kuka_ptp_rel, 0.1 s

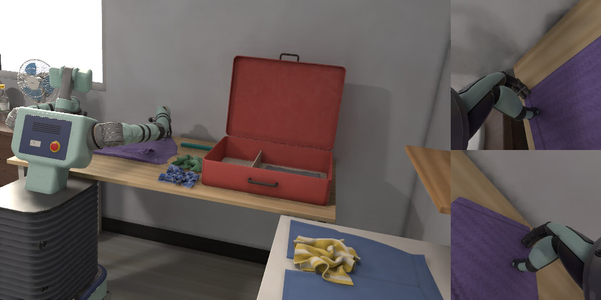R joints 92 41 -44 48 73 -76 45, 801 -235 14, 0 0 -100, 100 0 0, 36, tips 12 15 104, 18 63 105, 3 63 105. L joints 80 60 -46 81 76 -86 72, 722 285 14, 0 0 -100, -99 -17 0, 30, tips 13 -19 105, 18 -61 105, 4 -61 105. Torso joints 88. Base. Camera -1454 -1120 748, 93 21 -31, 25 -97 8

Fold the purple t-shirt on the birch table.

R: PTP_REL {A1 -0.27, A2 0.29, A3 0.02, A4 0.74, A5 0.01, A6 -0.23, A7 0.42}
R: GRIP(27.1)
R: SET_thumb({thumb_x 1.0, thumb_y 4.0, thumb_z -1.0})
R: SET_index({index_x 0.0, index_y -2.0, index_z -1.0})
L: PTP_REL {A1 -0.10, A2 0.12, A3 0.02, A4 0.22, A5 0.01, A6 -0.01, A7 0.10}
L: GRIP(25.4)
L: SET_thumb({thumb_x 0.0, thumb_y -3.0, thumb_z -1.0})
